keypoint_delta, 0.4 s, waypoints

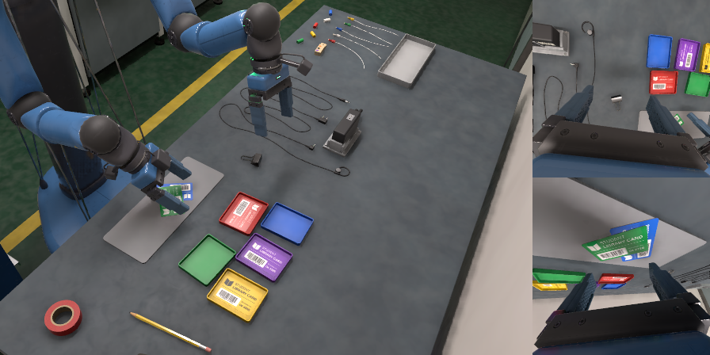R -130 806 671, 67 74 2, -6 2 100, 94. L 69 702 805, 19 95 -26, -59 -10 -80, 94. Camera 851, 5 74 67, 100 -7 0

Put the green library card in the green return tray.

R485521490529485529500481526 L500500500
